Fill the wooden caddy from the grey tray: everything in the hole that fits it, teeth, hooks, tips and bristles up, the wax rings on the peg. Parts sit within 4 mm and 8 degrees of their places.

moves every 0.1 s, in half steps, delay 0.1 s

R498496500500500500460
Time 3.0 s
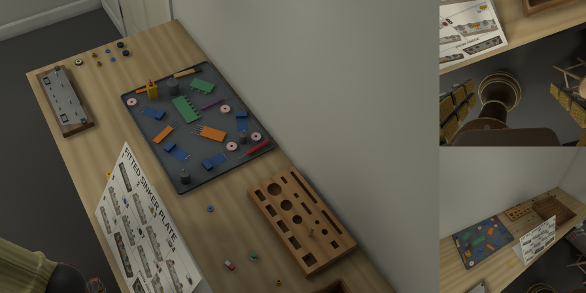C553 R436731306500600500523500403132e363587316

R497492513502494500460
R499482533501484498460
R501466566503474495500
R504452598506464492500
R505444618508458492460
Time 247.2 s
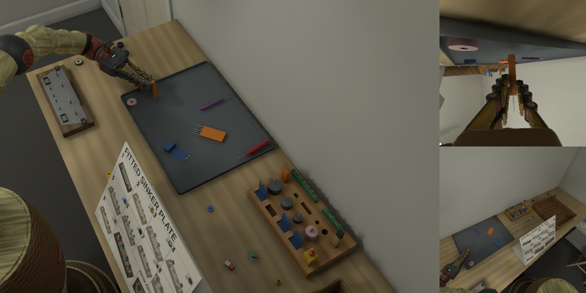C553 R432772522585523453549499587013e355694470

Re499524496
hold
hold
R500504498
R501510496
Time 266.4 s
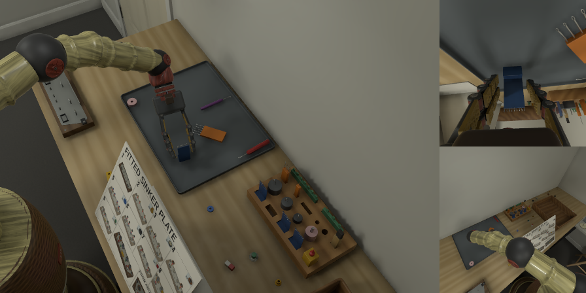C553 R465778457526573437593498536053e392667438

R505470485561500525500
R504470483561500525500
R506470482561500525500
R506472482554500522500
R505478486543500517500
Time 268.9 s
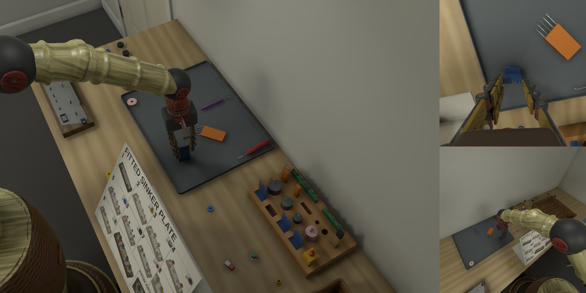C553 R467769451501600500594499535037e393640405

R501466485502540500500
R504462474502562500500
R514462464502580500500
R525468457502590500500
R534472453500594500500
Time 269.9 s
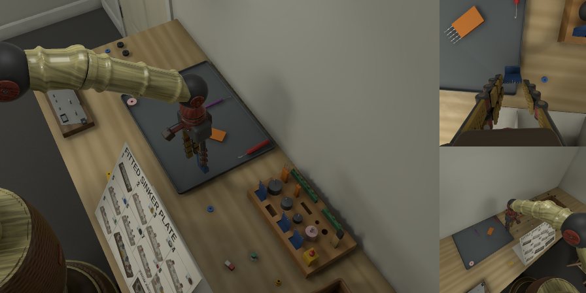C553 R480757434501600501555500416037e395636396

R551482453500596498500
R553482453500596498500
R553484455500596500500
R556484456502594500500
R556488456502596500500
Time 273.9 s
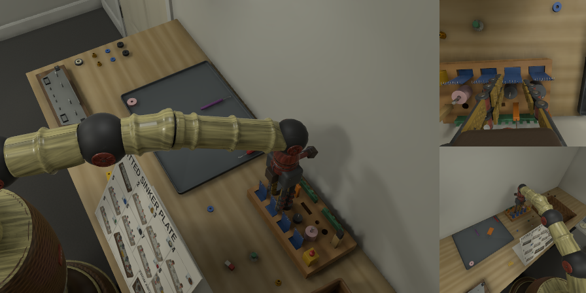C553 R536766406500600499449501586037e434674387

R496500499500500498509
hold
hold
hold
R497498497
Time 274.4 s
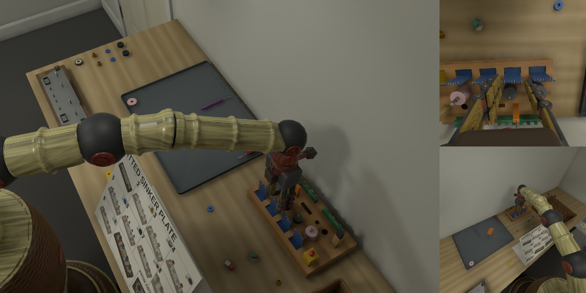C553 R536767406501600499449501586046e434674387

hold
hold
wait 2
R498482499
R496462501500498500500
R492432508500488500500e499496506
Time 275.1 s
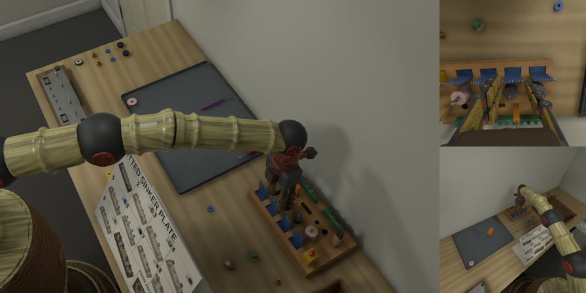C553 R536765406501600499449501586046e434674387

R482418521498474499507
R462428548495450497500
R444450577491430498500
R428480597489420498500
R424502606489420498500
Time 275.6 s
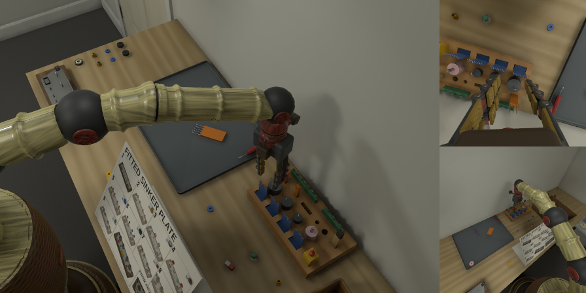C553 R528750418504600495420506559046e426661392

R420516607490420500500
R422522606490422500500
R422526605490422500500
R422530605492422500500
R424534604492422500500
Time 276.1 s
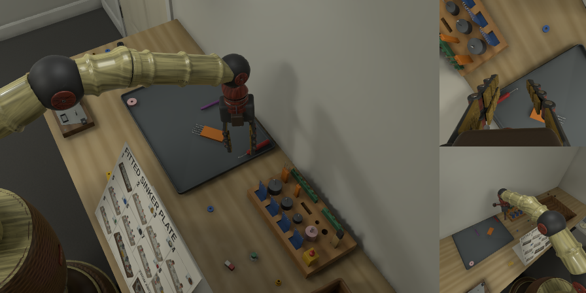C553 R508756446510599490401509492053e413653406

R425538602490420500500
R427544601490420500500
R428552597490418500500
R436558585488420501500
R448558570490424500500
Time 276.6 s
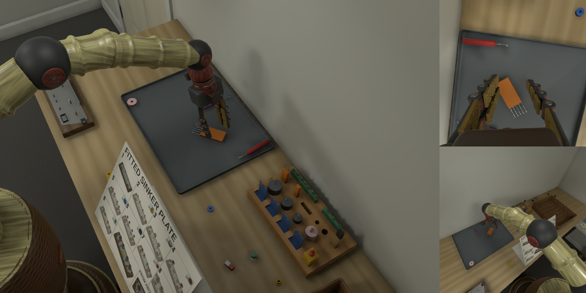C553 R489768472518598490432505427053e403653419

R465550545492442502500
R481534523496462501500
R494512508500482500500
hold
hold
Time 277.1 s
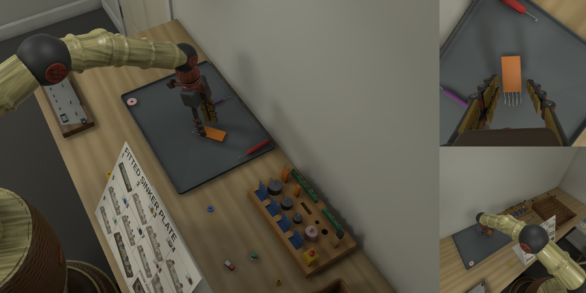C553 R483778481521597492464500407053e400657426

hold
R498504499500500500500
R498514500500498500500
R500522500
R500522498
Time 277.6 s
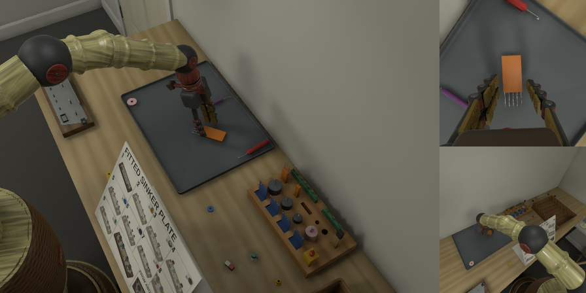C553 R483780482521597492464500407053e400658427

R499516496
R497510497
R498504499
R498500499
hold
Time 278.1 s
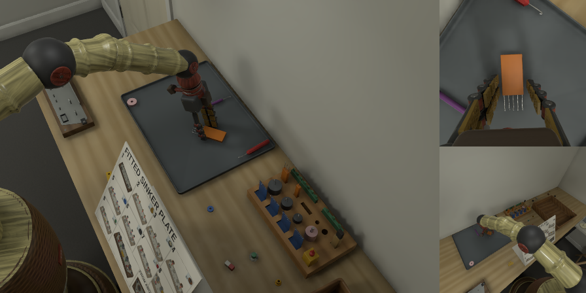C553 R483784482521597492464500407053e401660427

R497496497500500500477
Re500518500
hold
R500496498
hold
hold
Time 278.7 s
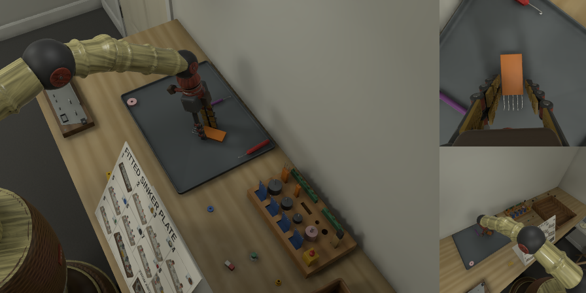C553 R483784481521597492464500407045e401661427

hold
hold
hold
hold
R499488496498494500500
R499480496492486500500
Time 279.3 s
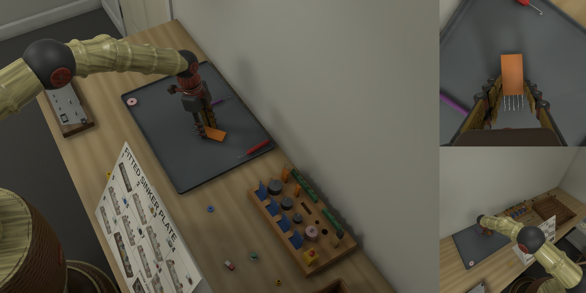C553 R483784481521597492464500407041e401661427

R501472494478466503500
R500470490464448506500
R502474483453432511500
R503478479447426512500
R505478476444424515500
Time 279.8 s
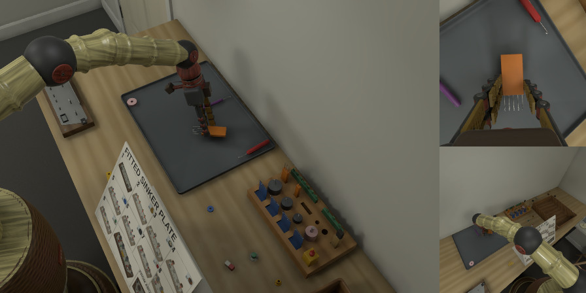C553 R484779480522595478499478403041e401662431

R505478476442424518500
R506478474439426520500
R506480474438428523500
R506480472436432525500
R506480472434434526500
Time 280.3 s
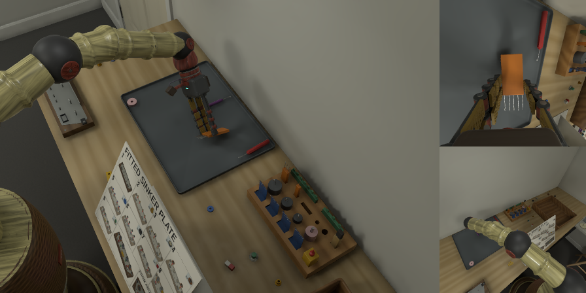C553 R486775474531580450560442445041e400669440

R506482472433436528500
R508482471431438528500
R508486471427444529500
R508490471425448530500
R506498474423452530500
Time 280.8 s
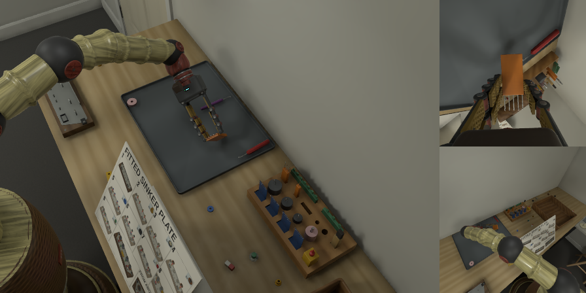C553 R488771467548554431585452522041e398676446

R505502478424456528500
R501504485437468521500
R500504492456478514500
R499502496477490507500
hold
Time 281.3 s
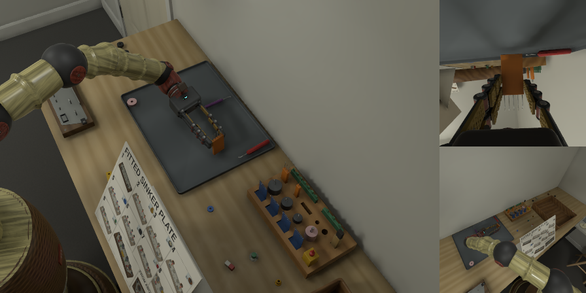C553 R490772464563524427576496565041e397685451

hold
R497504497
R497510497
R497514497500498500500
R499510496500498500516
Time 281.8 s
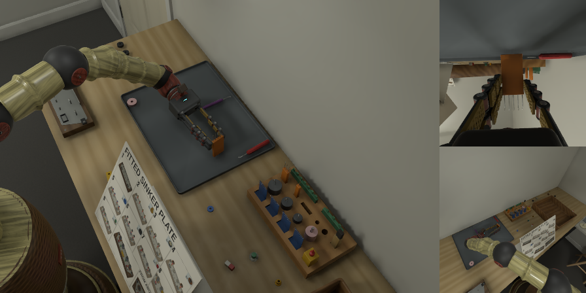C553 R489774463564522426576499566041e397687452

R499504496
hold
hold
hold
hold
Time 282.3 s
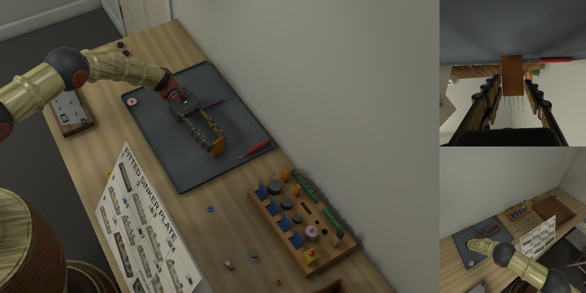C553 R490776463565522427575499566049e397689452

hold
hold
R498496499502500501500
R498492499510500506500
R499488496520500516500
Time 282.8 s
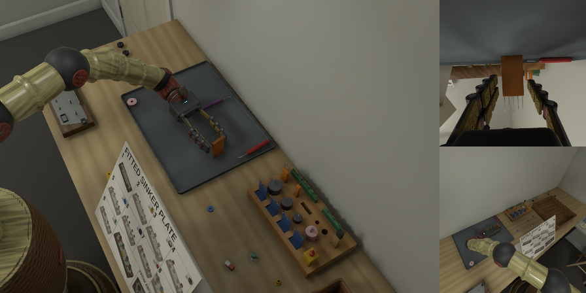C553 R489776463565522427575499566057e397688452

R501486494531500528500
R501486494541500536500
R501486494546502539500
R501486494546502541500
R503488493547500542500
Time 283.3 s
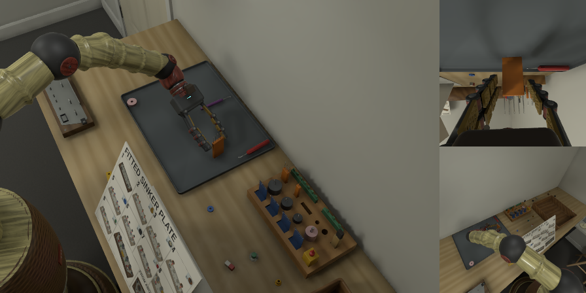C553 R490773463556555438575499566057e398669443

R503488493549500542500
R503488493549500542500
R503488493549500542500
R504490493547500542500
R504490493546500541500
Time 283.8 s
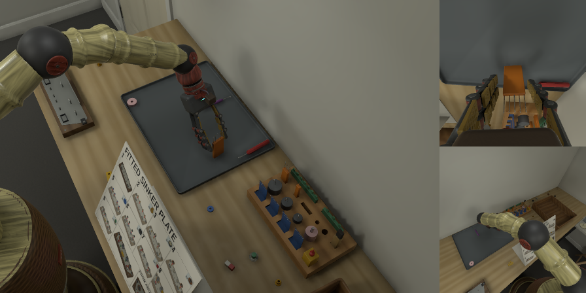C553 R491772461529590469575499566057e402652426

R504492493546500541500
R504490493549500542500
R504492491549500542500
R504494491548500540500
R503496493541500534500
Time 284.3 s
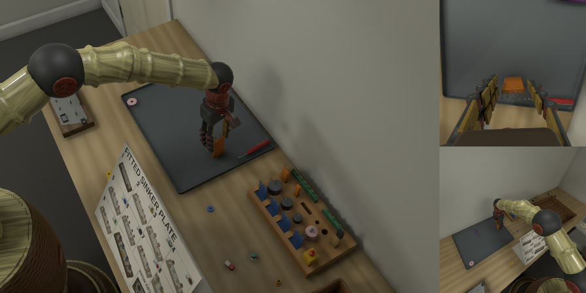C553 R492770460494600508576499565057e414651411

R501496496530498524473
R498496499515498513500
hold
R496498499502500501500
R497498497
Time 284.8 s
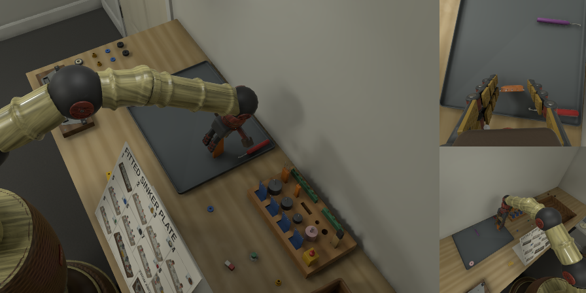C553 R493769460477593528576499566056e421657404

hold
hold
hold
hold
hold
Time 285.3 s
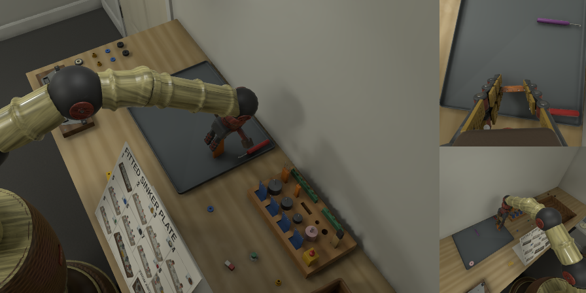C553 R493770459477593529576499565041e422657404

R501484496
R506468490
R525442476498504500500
R542424459498510500500
R565414444496526499500
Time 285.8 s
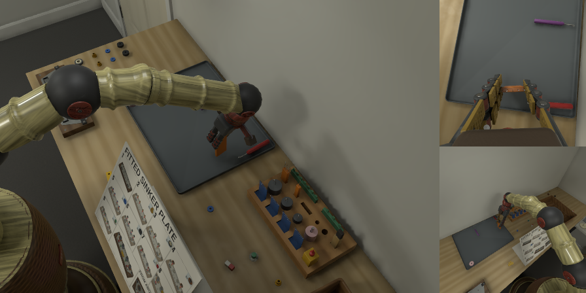C553 R496762457477593528577499564041e421656402

R577416433491542498500
R584418427489558498500
R588424426489564498500
R591430423491568496500
R594440420493568496500
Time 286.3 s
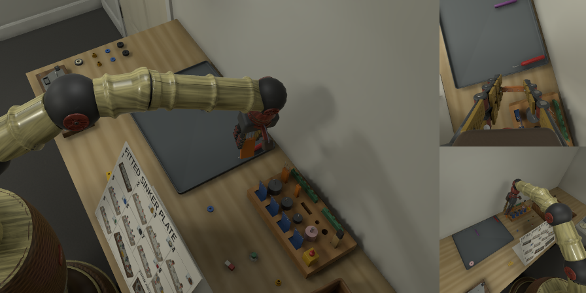C553 R517742440491595529597502525041e424653393

R596450418497570495500
R599460413499570494500
R599482413501572494500
R597506416503574493500
R587542424504574493500
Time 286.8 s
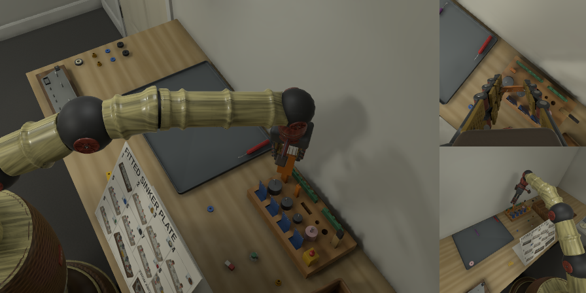C553 R543733419511596526593499463041e430658384

R571572436504572491500
R547594456506566490500
R527596473506558490500
R511574487506542492500
R501548496503526495500
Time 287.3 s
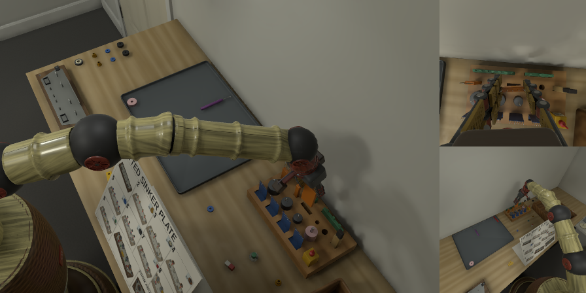C553 R558753406530593519557499418041e434666380

R498520499501512498500
hold
hold
hold
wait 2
R496496501
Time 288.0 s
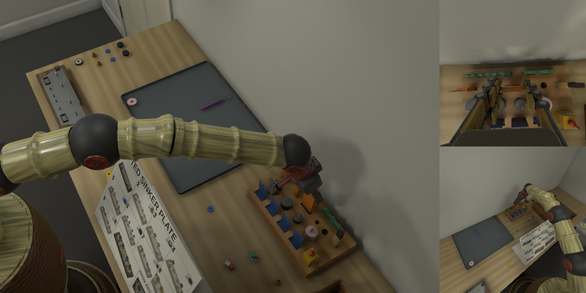C553 R558758406533593518551499414041e434666381

hold
hold
hold
R496502499
R496506499
R496512499501500498500
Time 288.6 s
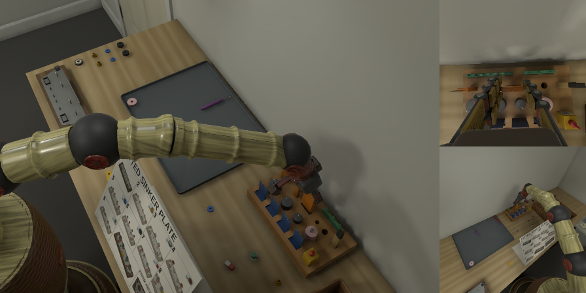C553 R558758406533593518551499414041e434666381

R498514499
R498514499
R498512499
hold
hold
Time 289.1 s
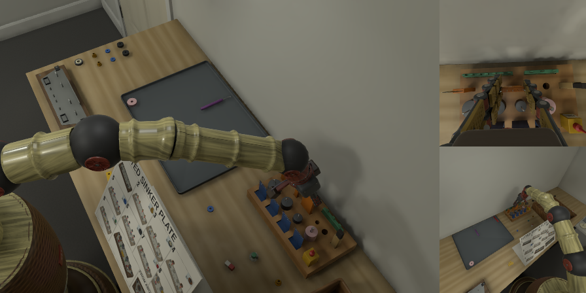C553 R558762406534592519551499414041e434667381

hold
hold
R496506499
R496516499
R496520499
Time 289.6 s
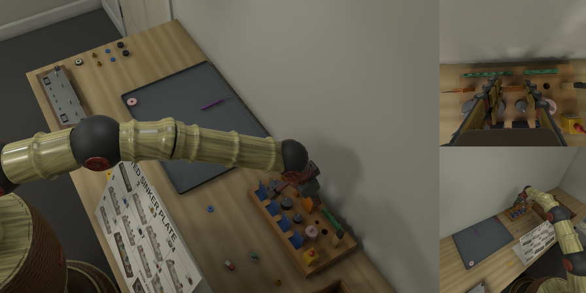C553 R558763406534592519551499414041e434668381

R498514499500500500510
R498506499500500500509
hold
hold
hold
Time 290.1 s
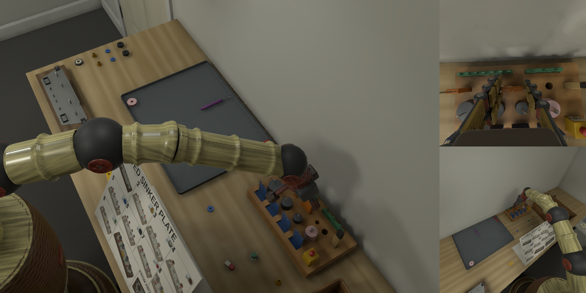C553 R558767406533592518551499414041e435669381

hold
hold
hold
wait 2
R498482499
R496462499
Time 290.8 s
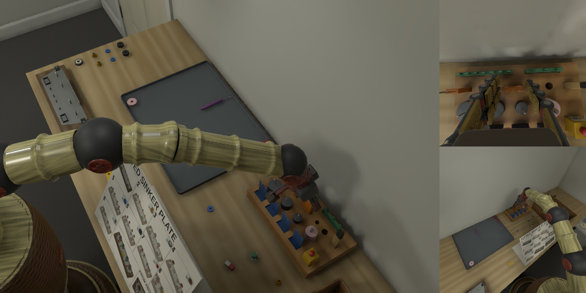C553 R558767406533592518551499414050e435670381

R496430499
R488406503500500500472
R472398511499500502500
R450406524497500507500
R431432547496500509500
